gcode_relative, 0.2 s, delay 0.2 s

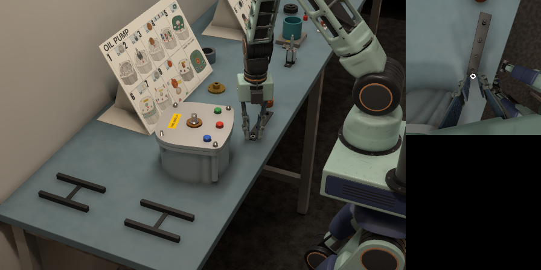R 372 -126 31, 0 0 -100, -88 -47 1, 22. Base. Camera -125 1283 1101, 34 -73 -59, -91 -42 -1

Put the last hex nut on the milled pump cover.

G91 G1 X0.3 Y0.2 Z-0.5 A0.0 B0.0 C0.0 S7.4
